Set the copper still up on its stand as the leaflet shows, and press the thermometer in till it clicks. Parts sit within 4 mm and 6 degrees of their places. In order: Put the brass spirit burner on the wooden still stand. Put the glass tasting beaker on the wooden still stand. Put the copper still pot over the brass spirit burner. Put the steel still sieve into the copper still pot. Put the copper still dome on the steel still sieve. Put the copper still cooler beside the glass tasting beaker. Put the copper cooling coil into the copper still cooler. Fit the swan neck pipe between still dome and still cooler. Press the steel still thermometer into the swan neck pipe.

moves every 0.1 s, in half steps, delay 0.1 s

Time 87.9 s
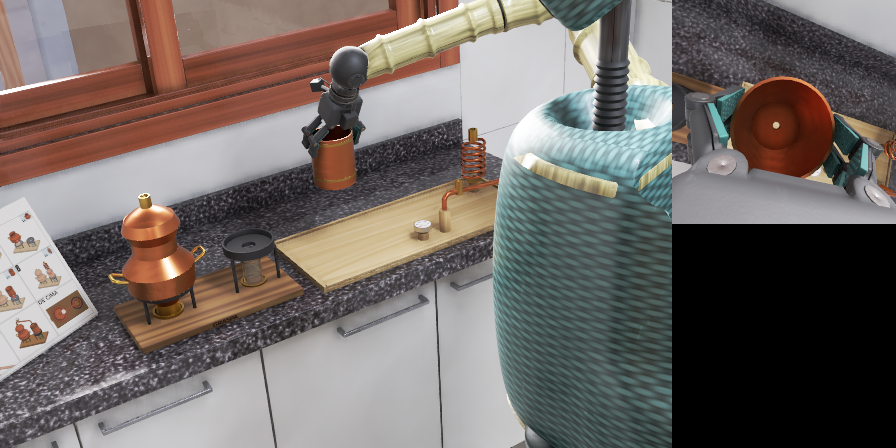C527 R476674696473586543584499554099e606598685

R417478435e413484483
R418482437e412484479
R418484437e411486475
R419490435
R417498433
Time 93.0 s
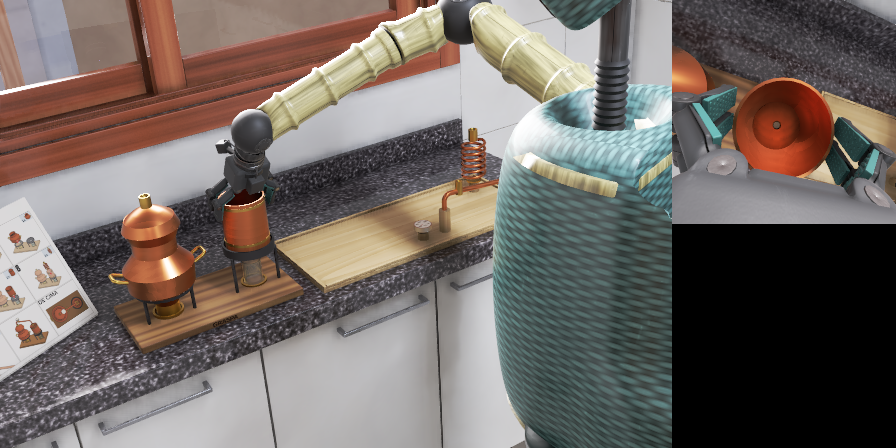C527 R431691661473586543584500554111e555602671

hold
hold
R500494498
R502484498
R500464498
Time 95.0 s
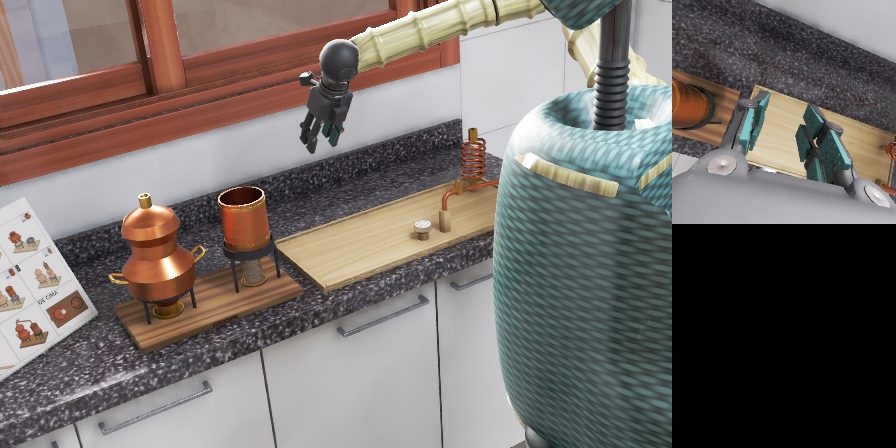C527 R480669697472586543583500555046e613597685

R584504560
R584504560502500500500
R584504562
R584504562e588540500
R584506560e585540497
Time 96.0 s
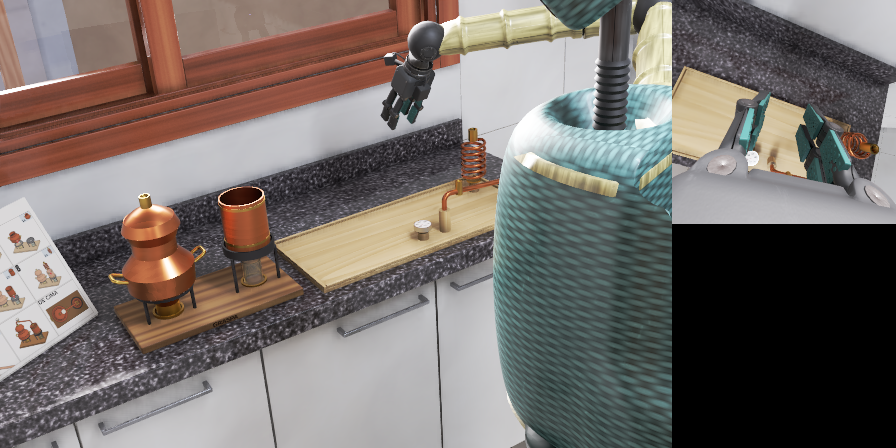C527 R526673732471586542583500556046e660616682

R584510560502498500500
R584512560
R583514558
R583518558
R582522559
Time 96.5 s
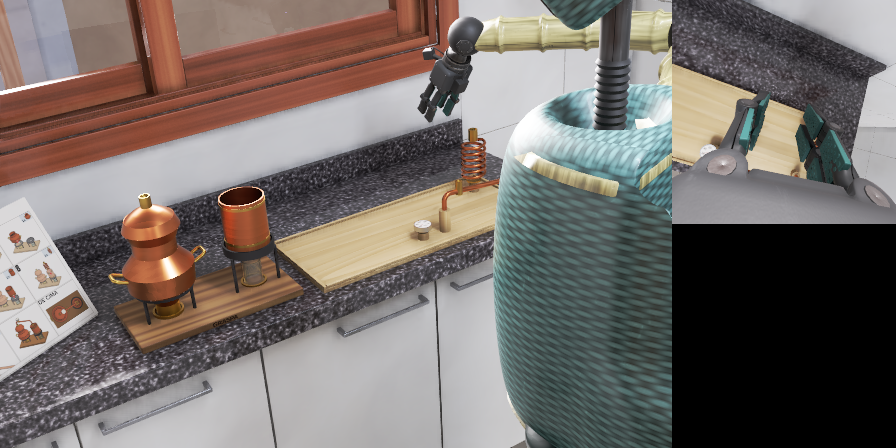C527 R550677749470586543582500557046e677627677

R582526559
R572532553
R560538543
R541536528
R518528510
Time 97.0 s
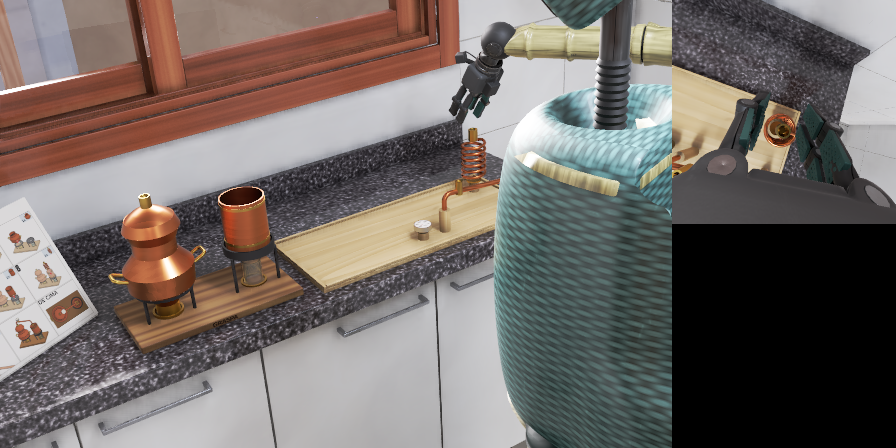C527 R568687763470586542582500557046e686635673

R504516501
hold
hold
hold
R494496491
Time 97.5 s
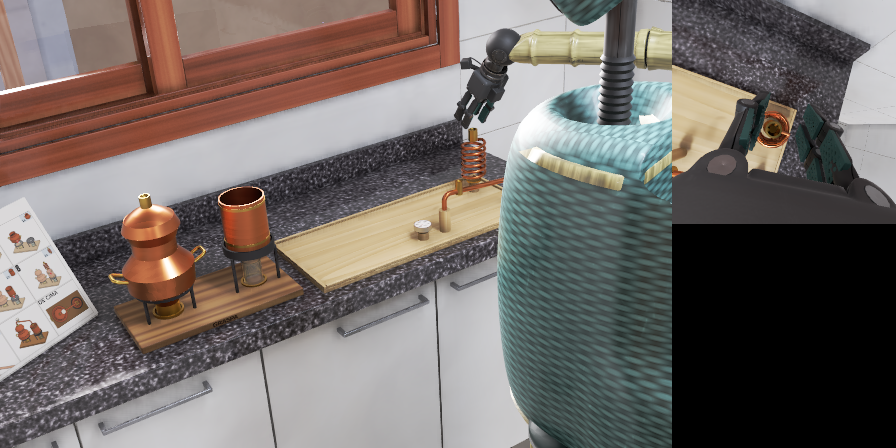C527 R569689764470585543582500557046e686635673

hold
R492496489
R489496488
hold
R495500495
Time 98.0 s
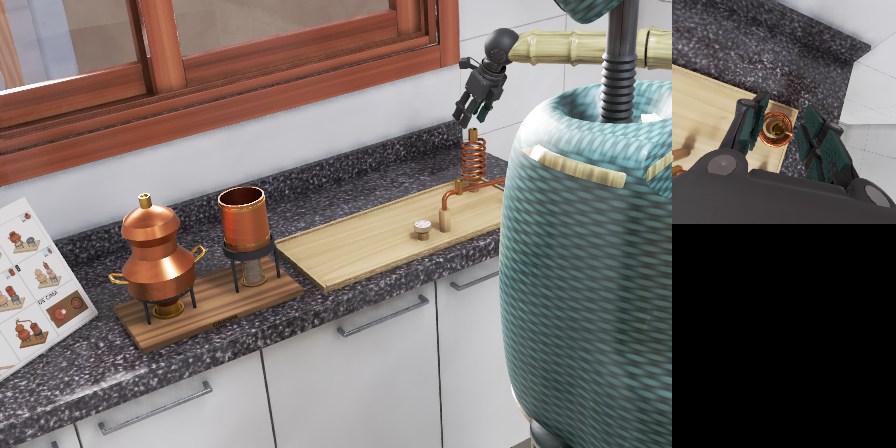C527 R568688762471585543582500557046e685634673

R497500496
hold
hold
R500510498
R497520496
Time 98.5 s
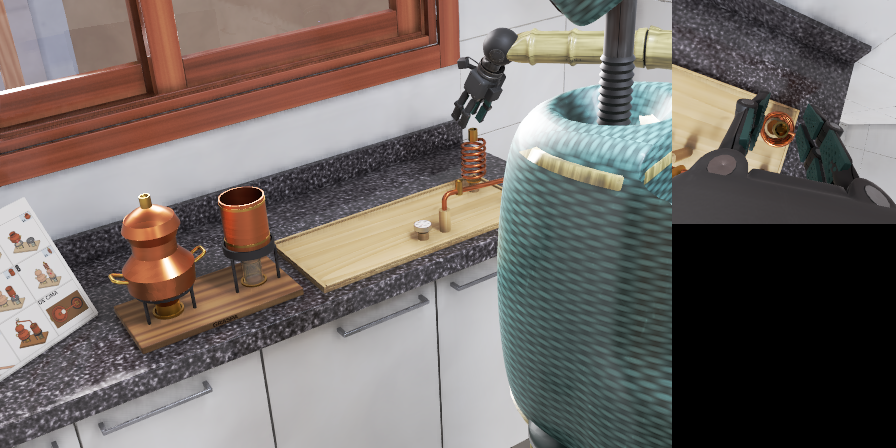C527 R567688761471585543582500557046e685635673

R500532498
R502538500
R502536502
R504528501
R502514502
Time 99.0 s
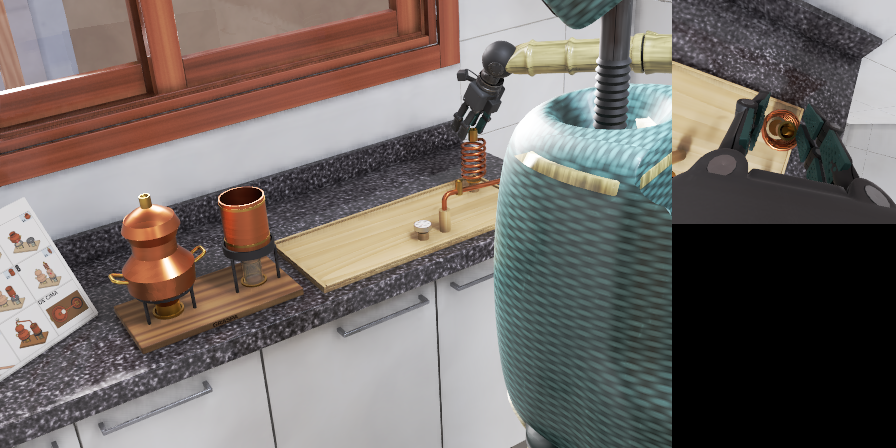C527 R567697761471586543582500557046e685636673

R502504502
hold
R500498500500500500468
hold
R497496496
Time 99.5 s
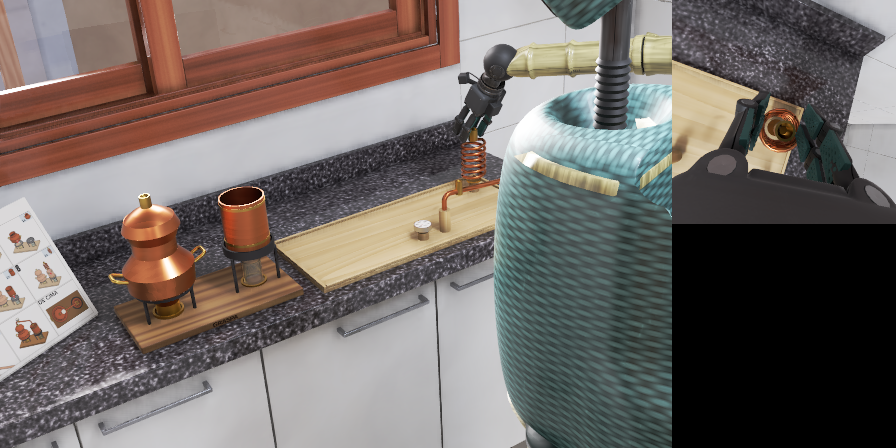C527 R567698762471586543582500557032e685636673

hold
hold
hold
hold
R497490495
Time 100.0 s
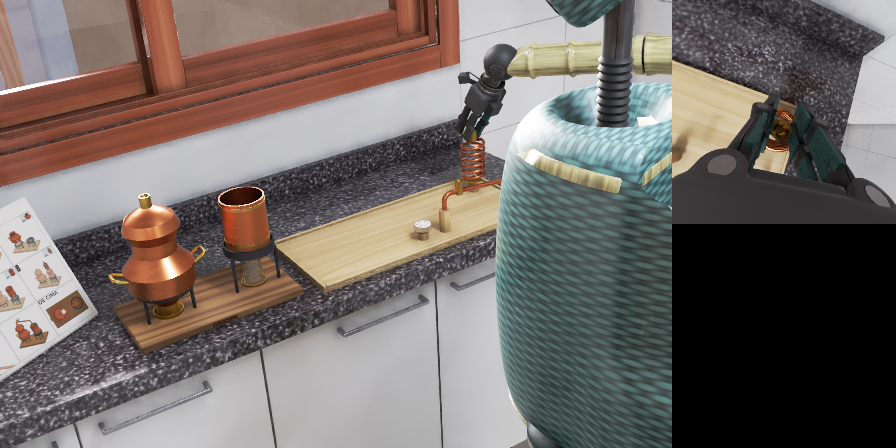C527 R567698762471586543582500557023e685636673

R497480495
R497466495
R497458495
R497464495
R495474497
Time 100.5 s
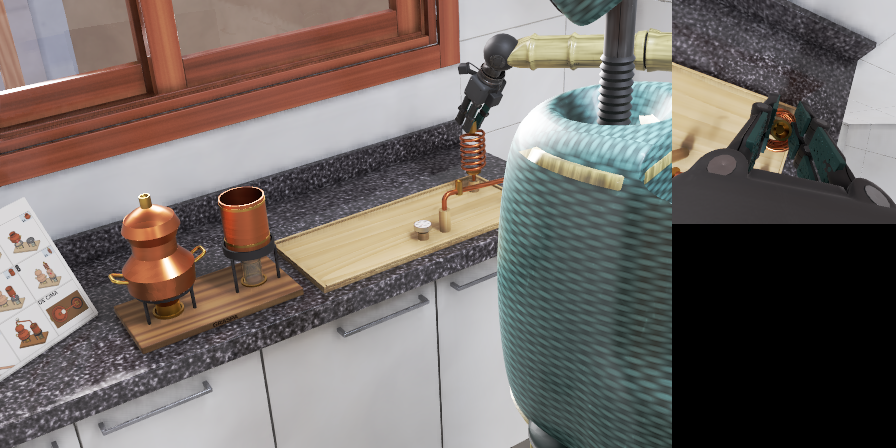C527 R567690762471586543582500557023e685635673

hold
R497496496
hold
hold
hold
hold
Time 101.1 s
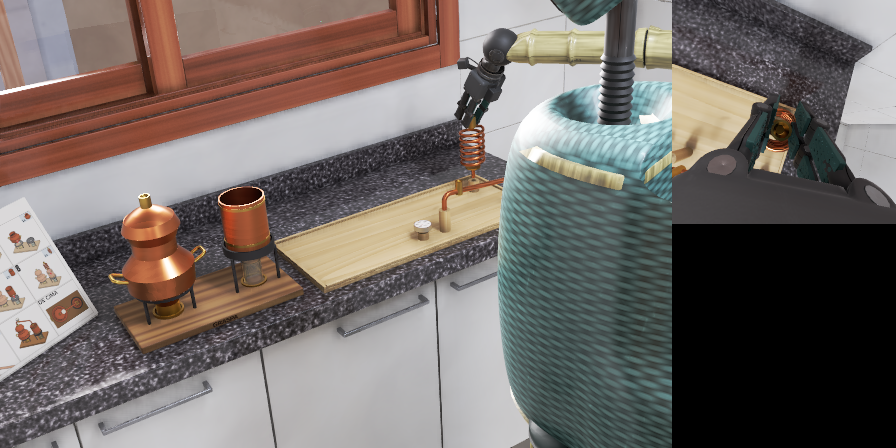C527 R567688761471585543582500557023e685634673

hold
R502502502
R505504503
hold
hold
